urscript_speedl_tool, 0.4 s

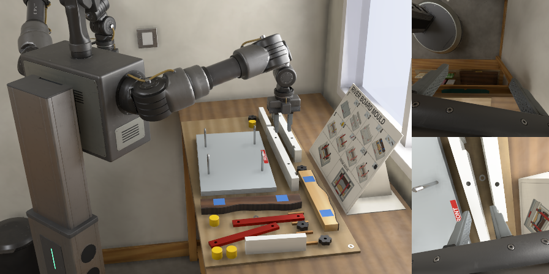R 245 905 1828, 0 100 0, 99 0 11, 35. L -403 769 2050, 0 100 0, 10 0 99, 110. Base. Camera 1904, -2 45 89, 100 4 0

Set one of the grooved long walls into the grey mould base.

speedl(in_tool([-0.106, -0.029, 0.071, 0.00, 0.00, 0.00]), a=5) # right
rq_move(174) # right
speedl(in_tool([0.001, -0.001, 0.000, 0.00, 0.00, 0.00]), a=5) # left
rq_move(0) # left
set_base([0.000, 0.000, 0.000])
